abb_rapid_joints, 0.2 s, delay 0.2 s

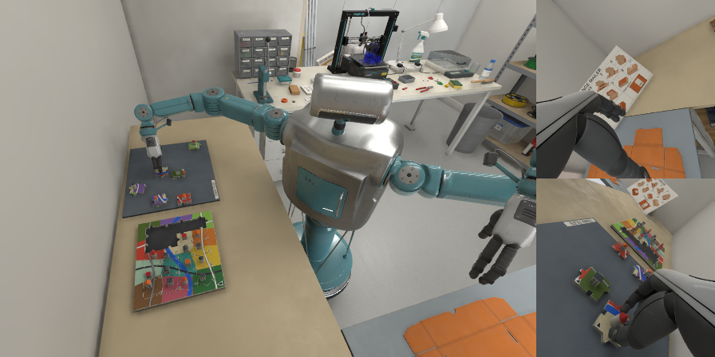R joints 96 92 -85 63 130 -83 -88, 416 -610 838, 0 0 -100, 58 81 0, 12, tips 15 27 125, 15 66 125, 7 43 74. L joints 65 106 3 115 111 -97 25, 360 421 1127, 0 0 -100, -100 0 0, 96, tips 15 12 123, 21 -106 124, 4 -106 125. Torso joints 158. Base. Camera 863 223 1578, -62 -40 -68, -58 81 5
T_ROB_R: MoveAbsJ [96.1,91.6,-85.2,62.6,129.8,-82.6,-87.6], vmax, fine, tool0;
T_ROB_R: g_MoveTo 12.3;
T_ROB_R: Set_thumb [14.9,27.4,124.5];
T_ROB_R: Set_index [15.0,66.2,125.1];
T_ROB_R: Set_middle [6.6,43.2,73.6];
T_ROB_L: MoveAbsJ [64.7,105.9,3.3,115.3,110.9,-96.8,25.3], vmax, fine, tool0;
T_ROB_L: g_MoveTo 96.0;
T_ROB_L: Set_thumb [15.1,12.0,123.1];
T_ROB_L: Set_index [21.2,-105.7,124.2];
T_ROB_L: Set_middle [4.1,-106.2,125.3];
Set_torso [157.7];
Set_base [0.0,0.0,0.0];

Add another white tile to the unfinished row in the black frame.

T_ROB_R: MoveAbsJ [95.5,91.6,-85.6,62.6,130.3,-81.8,-88.1], vmax, fine, tool0;
T_ROB_R: g_MoveTo 6.6;
T_ROB_R: Set_thumb [14.9,33.4,124.5];
T_ROB_R: Set_index [15.0,62.2,125.1];
T_ROB_R: Set_middle [5.8,43.2,73.3];
Set_base [-0.1,0.0,0.0];
